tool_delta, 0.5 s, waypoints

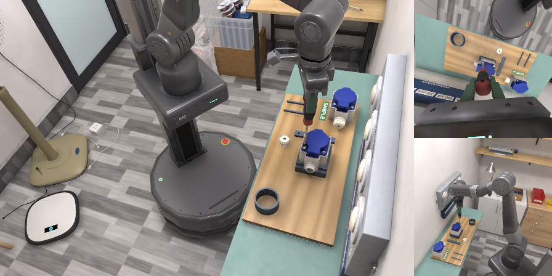R 158 654 622, 0 100 0, 0 0 100, 31. Base. Camera 1750, -11 77 63, 99 15 0

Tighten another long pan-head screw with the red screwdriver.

R499500499500500383469 B500500500
